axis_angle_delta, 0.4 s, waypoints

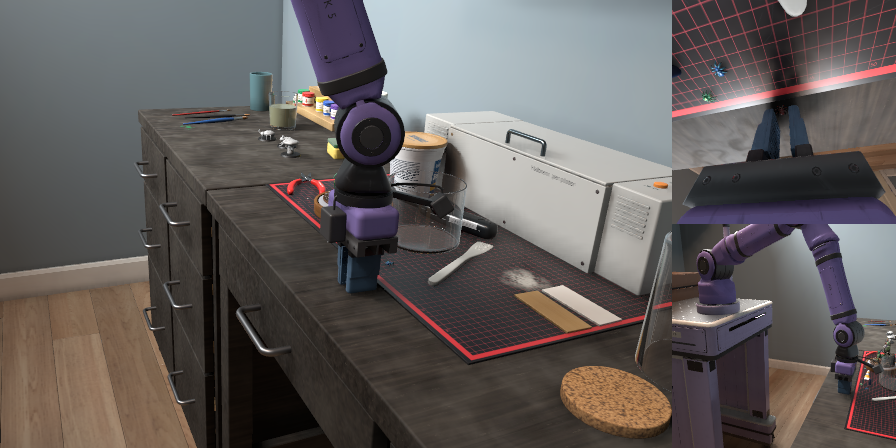R 831 -249 10, 0 0 -100, -4 -100 0, 15. Camera 482 -889 358, 41 84 -36, 90 -42 5

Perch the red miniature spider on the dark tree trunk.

position: 0.1 0.0 0.0; rotation: 0.53 0.85 -0.09 0.1; gripper: 1.0
